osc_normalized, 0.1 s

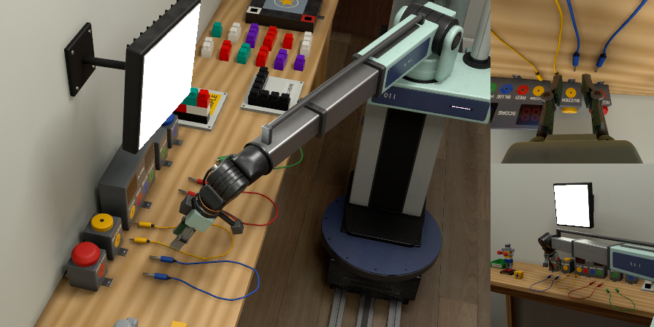R 817 -498 863, 3 -49 -87, 99 14 -5, 32. Base. Camera 1978 -109 2120, -75 -15 -64, -24 97 4

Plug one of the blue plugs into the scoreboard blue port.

[0.002, -0.006, -0.003, 0.004, -0.004, -0.020, 0.34, 0.000, 0.000, 0.000]
